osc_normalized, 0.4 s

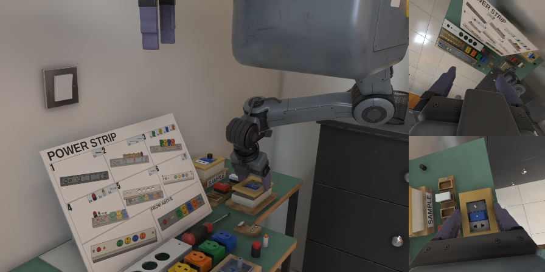R 297 -403 68, 4 -53 -85, -100 0 -5, 75. L 323 -7 490, -2 -5 -100, 39 -92 3, 94. Base. Camera -194 589 549, 54 -79 -30, -82 -57 4

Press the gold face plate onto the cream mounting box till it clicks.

[0.022, 0.020, -0.020, 0.000, 0.000, 0.000, -0.37, 0.000, 0.000, 0.000, 0.000, 0.000, 0.000, -1.00, 0.000, 0.000, 0.000]
